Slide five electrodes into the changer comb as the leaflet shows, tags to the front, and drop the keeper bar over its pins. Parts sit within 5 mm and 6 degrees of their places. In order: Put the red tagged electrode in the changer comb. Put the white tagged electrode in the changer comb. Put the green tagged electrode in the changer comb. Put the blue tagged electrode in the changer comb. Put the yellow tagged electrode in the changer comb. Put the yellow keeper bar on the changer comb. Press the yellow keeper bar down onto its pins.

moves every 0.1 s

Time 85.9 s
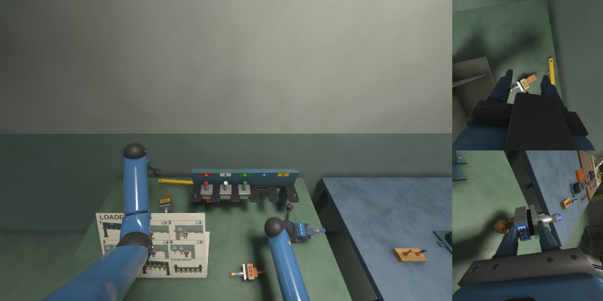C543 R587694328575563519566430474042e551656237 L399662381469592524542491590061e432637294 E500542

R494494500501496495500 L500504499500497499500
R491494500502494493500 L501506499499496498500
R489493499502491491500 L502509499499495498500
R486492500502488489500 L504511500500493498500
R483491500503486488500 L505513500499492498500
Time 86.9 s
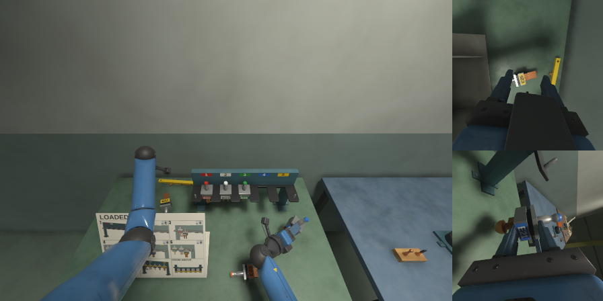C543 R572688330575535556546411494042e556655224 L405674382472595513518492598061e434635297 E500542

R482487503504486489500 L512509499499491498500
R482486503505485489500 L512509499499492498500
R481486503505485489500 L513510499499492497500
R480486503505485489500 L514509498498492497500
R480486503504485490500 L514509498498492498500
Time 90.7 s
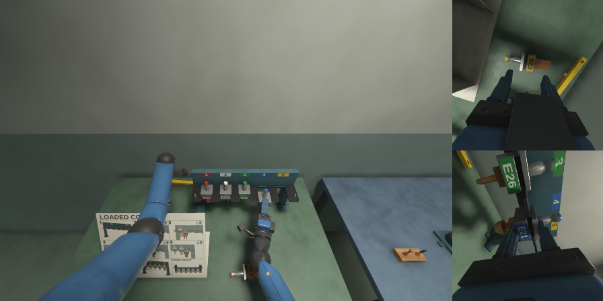C543 R543677355524500597500400500042e555655226 L423692379478597496479500598061e440631302 E500542

R499496520
R499496516
R499496511
R499497506
R500496502
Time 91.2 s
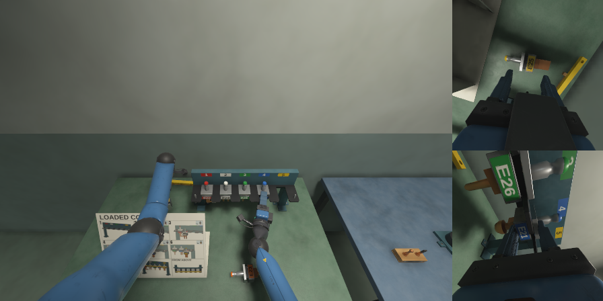C543 R544677365525500597500400500042e552656234 L423692379478597496479500598061e440631302 E500542

hold
hold
hold
hold
R499498499500500500519 L495515498500499500500
L491531497
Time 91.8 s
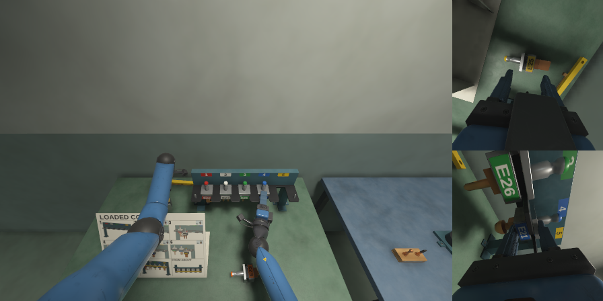C543 R544677365525501597500400501042e552656234 L422695379478597495478500598061e440631302 E500542

L491535496
R500500499 L492532498500500500500
L494527499
L496520499500500500460
L497511499500500500460
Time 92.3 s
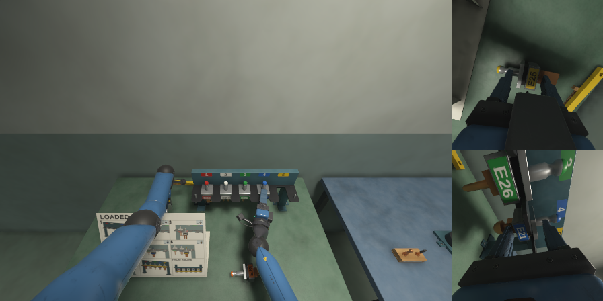C543 R544676365525500597500400500061e552656234 L418711378478597495478500597061e438626307 E500542

L498505499500500500460
L499502500501500500460
L500500499500500500460
L500501499500500500490
L500501499500500500490
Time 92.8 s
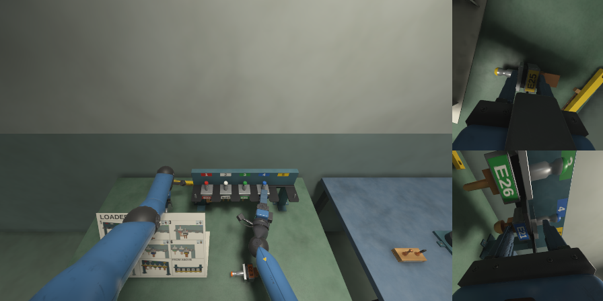C543 R544677365525500597500400500061e552656235 L418713379478597495478500597042e437624308 E500542

L500500499500500500490
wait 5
R500501500
hold
hold
hold
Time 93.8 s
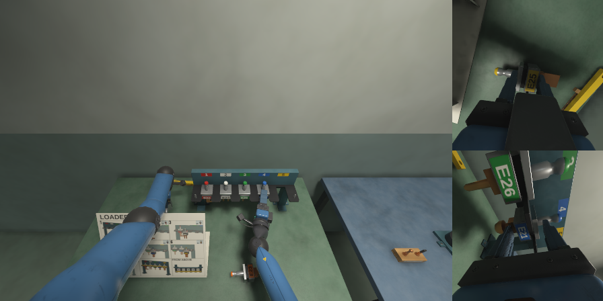C543 R544677365525500597500400500061e552656235 L418713378478597495478500597042e437625308 E500542

R497499487
R495499474500501502500
R499496472501503508500
R503493476500506513500
R505493482499507515500 L500495500
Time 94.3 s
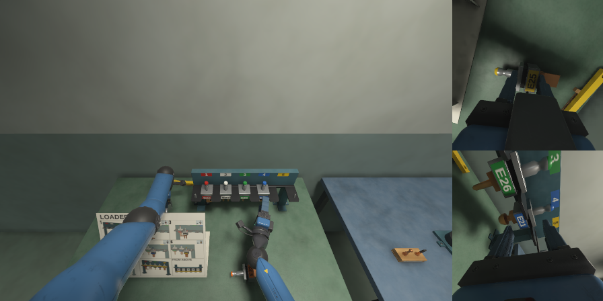C543 R543675354529503596512401500061e556655226 L418713379478597495478500597042e437625308 E500542

R506495487499507516500 L500487500500501500500
R506496489498507516500 L496473501499506503500
R506496488498506516500 L493461500497511506500
R505496489498506516500 L494459498496514508500
R504496490497506516500 L494464496495516508500
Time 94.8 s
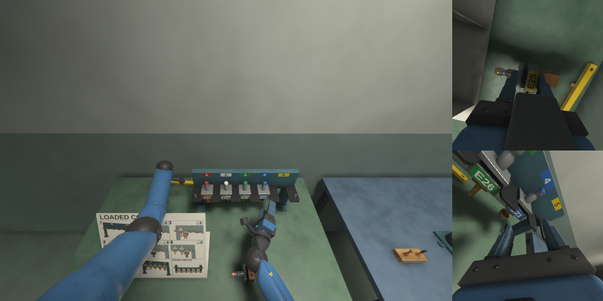C543 R546673348538517591541409499061e559655222 L416700377470595494492504600042e439631302 E500542

R503496492496506516500 L494469496494516509500
R501497493496506516500 L494471496494515509500
R500495495497506516500 L495472495494514509500
R500493496497507516500 L497472493493514509500
R500491497497507516500 L499470493493514510500
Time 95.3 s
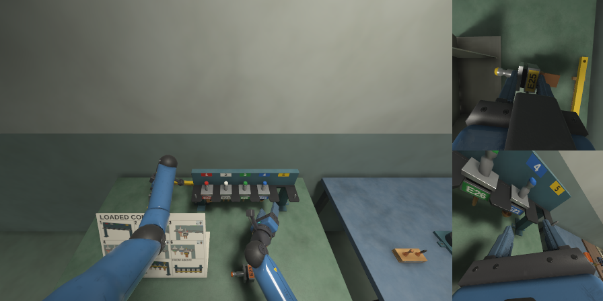C543 R546671345540533585565424498061e558655223 L412688375455589494517516597042e442635298 E500542

R500489498497507516500 L500470492493514510500
R501486500497507516500 L503470491492514510500
R501484502497507516500 L505470492492514510500
R502481504497507516500 L507471492493513510500
R503479506498508516500 L509471492493513511500
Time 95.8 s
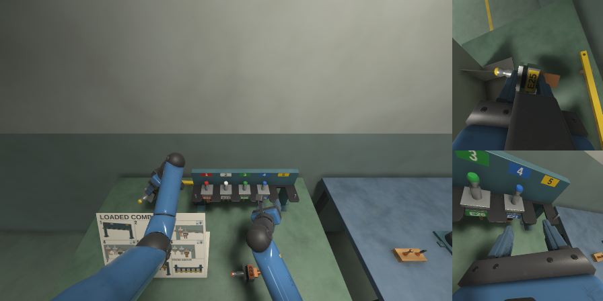C543 R546663346538551577586450491061e554656230 L413671370437577497540536585042e447638293 E500542

R504478507498508515500 L513472492493514511500
R506477508498508515500 L515472493494514511500
R507475508498507516500 L517472492495513512500
R507474508498506516500 L518473492495513512500
R506476507498505514500 L517477493495512511500
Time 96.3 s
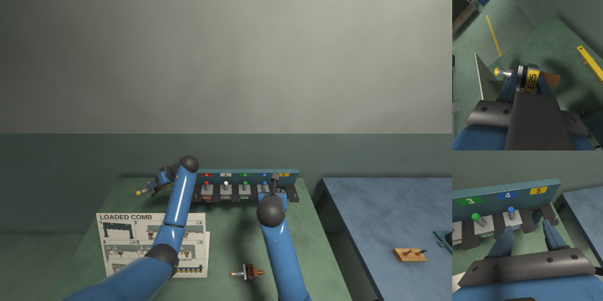C543 R549652350531563571595475480061e549656245 L420659367424564507550552569042e453643286 E500542

R505480506498503512500 L515481495497510509500
R504485505499502509500 L511485496498507507500
R503489503499502506500 L507488497499505505500
R502494500 L504492498
R501497499 L502496498500500502500
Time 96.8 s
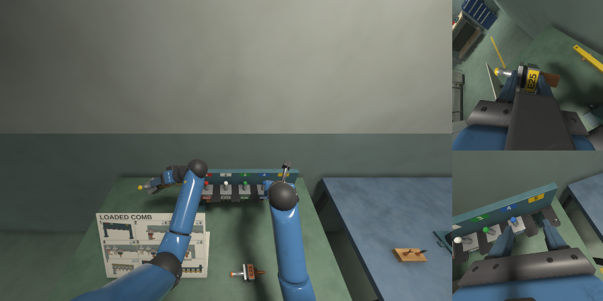C543 R551643354523570568597492475061e548654254 L426652365419556516553561558042e455645282 E500542

L501496498500500502500
hold
hold
L501497499500500502500
R501500498
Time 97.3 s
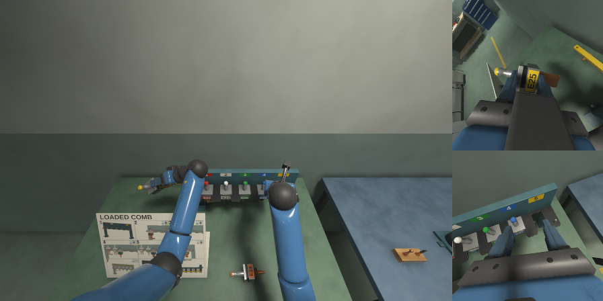C543 R551643354523570567597492475061e548654255 L426652365418555516553562558042e455644282 E500542

R502500498
hold
R501499498
L501496498501500502500
hold
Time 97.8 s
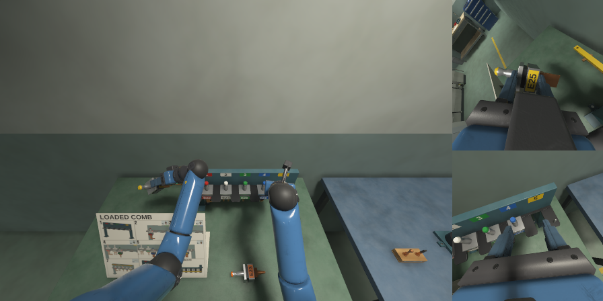C543 R551643354523570567597492475061e548654254 L426652365418555516553562558042e455645282 E500542

R501497499500500502500 L503494498500501502500
R502493501500500504500 L506491498499503504500
R504487503499501507500 L509488496498505506500
R506482505499501510500 L513484495498508508500
R509478506499501512500 L516480494497510510500
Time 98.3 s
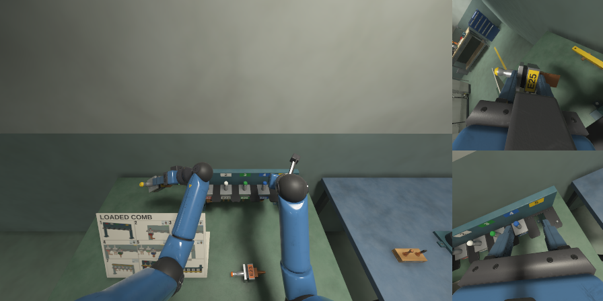C543 R553637356515573567597504474061e549653261 L430647364415548523553568551042e457646279 E500542

R510475507498500513500 L519477492496512511500
R510476506498500512500 L520474491496513513500
R508483504498500508500 L520474490496513514500
R504490501499500504500 L520475490496512513500
R501495499500500502500 L519475489496512513500
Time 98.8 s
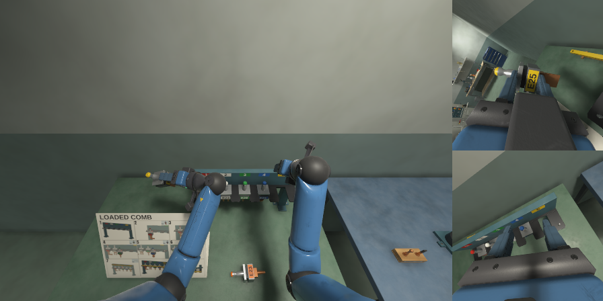C543 R556628359503576565595518474061e553648274 L440636359414534539547582533042e459649270 E500542

L518474490496512514500
L518475490495512514500
L519475491495512514500
L519475491496512514500
L520475492496513514500
